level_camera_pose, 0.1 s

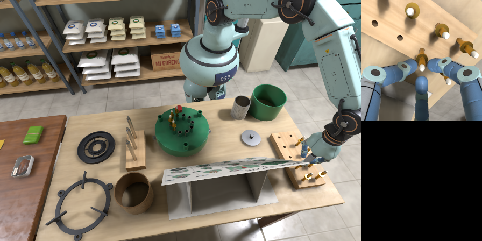R 465 655 311, 0 100 1, 17 0 -98, 18, tips 0 -16 147, 15 9 147, -16 9 147. Base. Camera 766, -1 80 61, 100 1 0
R616664328500600501517500402018t500500500i500500500m500500500 B500500500

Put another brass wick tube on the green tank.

R616668328500600500517500402008t500506500i495497500m505497500
